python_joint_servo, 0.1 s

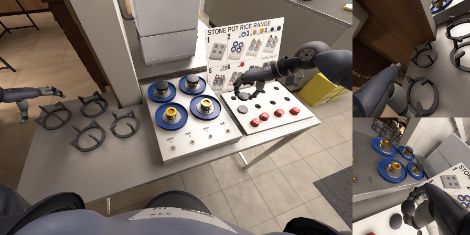R joints 94 59 -98 95 112 -54 -35, 554 -236 116, 0 0 -100, 45 89 0, 37, tips 15 20 124, 24 71 126, 6 72 125, -10 42 56, -22 41 51. L joints 69 96 -82 82 125 -51 -55, 434 587 69, 0 -1 -100, -89 45 -1, 96, tips 15 35 107, 21 -129 108, 4 -129 109, -12 -130 106, -31 -124 84. Torso joints 644. Base. Camera 122 6 525, 58 5 -82, 9 -100 0
right.servo_j([1.642, 1.032, -1.709, 1.653, 1.954, -0.934, -0.619])
right.gripper.move(0.037)
right.move_thumb(0.015, 0.020, 0.124)
right.move_index(0.024, 0.071, 0.126)
right.move_middle(0.006, 0.072, 0.125)
right.move_ring(-0.010, 0.042, 0.056)
right.move_little(-0.022, 0.041, 0.051)
left.servo_j([1.198, 1.671, -1.434, 1.429, 2.178, -0.898, -0.951])
left.gripper.move(0.096)
left.move_thumb(0.015, 0.035, 0.107)
left.move_index(0.021, -0.129, 0.108)
left.move_middle(0.004, -0.129, 0.109)
left.move_ring(-0.012, -0.130, 0.106)
left.move_little(-0.031, -0.124, 0.084)
torso.move(0.644)
base.move(0.000, 0.000, 0.000)

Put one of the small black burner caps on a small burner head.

right.servo_j([1.690, 0.980, -1.732, 1.767, 1.873, -0.890, -0.423])
right.gripper.move(0.022)
right.move_thumb(0.017, 0.041, 0.119)
right.move_index(0.023, 0.060, 0.123)
right.move_middle(0.006, 0.062, 0.122)
right.move_ring(-0.010, 0.043, 0.056)
right.move_little(-0.021, 0.041, 0.051)
left.servo_j([1.200, 1.672, -1.433, 1.430, 2.177, -0.901, -0.949])
left.move_ring(-0.013, -0.130, 0.105)
torso.move(0.643)
